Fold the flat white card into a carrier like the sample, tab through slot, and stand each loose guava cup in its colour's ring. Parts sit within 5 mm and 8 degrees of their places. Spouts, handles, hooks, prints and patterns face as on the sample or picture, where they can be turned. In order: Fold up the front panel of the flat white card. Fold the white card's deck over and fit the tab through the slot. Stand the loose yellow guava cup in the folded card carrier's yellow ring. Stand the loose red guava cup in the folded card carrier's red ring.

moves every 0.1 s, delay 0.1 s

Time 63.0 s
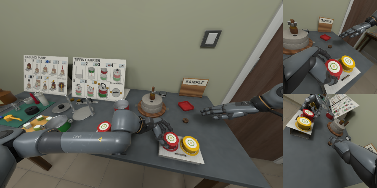C534 R600591327505600495422507562028t558603574i533643596m506653601r478642600e623581240 L529596313564567463459489409036t516490624i527420625m506455564r486458557e399572289

hold
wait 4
L500499500
Rr500500499
hold
Rr500500499
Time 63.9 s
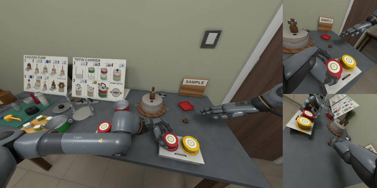C534 R600591327505600495422507562028t558603574i533643596m506653601r479640602e623581240 L528597313564567463459489409036t516490624i527420625m506455564r486458557e399573289

Rr500504495
R498500495500499500500 Lt501492500i499508500
R494502480500497500500 Lt500498500i500502500
R490504467500496500500 L500500499t500501500i500499500
R489504462501495500500 Lt500502500i500499500
